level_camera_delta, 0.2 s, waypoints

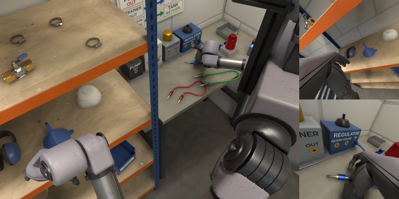R 233 979 1071, -34 94 5, 36 9 93, 18, tips 16 23 109, 23 68 110, 5 43 75, -11 40 66, -27 37 59. L -276 649 271, 0 100 0, 89 0 -46, 96, tips 15 12 123, 26 -105 124, 5 -106 125, -16 -106 122, -40 -102 103. Base. Camera 996, -3 78 63, 100 4 0

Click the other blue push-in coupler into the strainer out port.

R499514501500500500496t500502500i500494500m500500500r500500500l500500500 L500500500 B500500500
